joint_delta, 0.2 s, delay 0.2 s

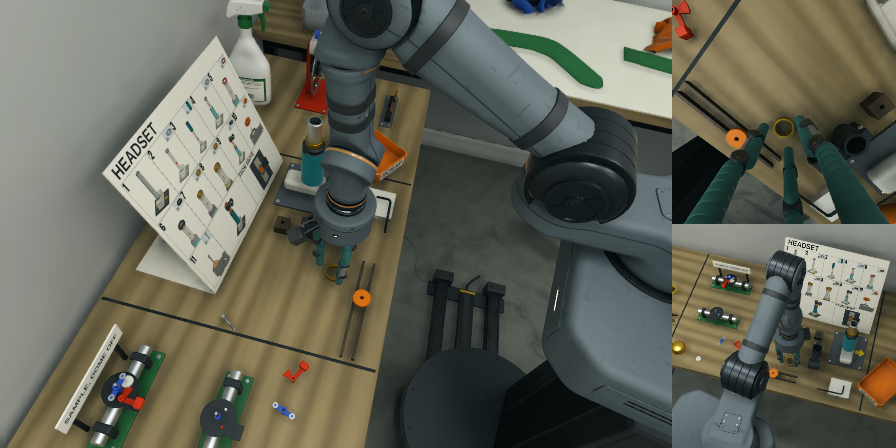R joints -12 10 57 131 4 -10 84, 475 39 38, 0 0 -100, 99 14 0, 49. Torso joints 815. Base. Camera 341 475 792, 19 -56 -81, -90 -42 8

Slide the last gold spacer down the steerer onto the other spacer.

R496504548474502474511500 B500500500
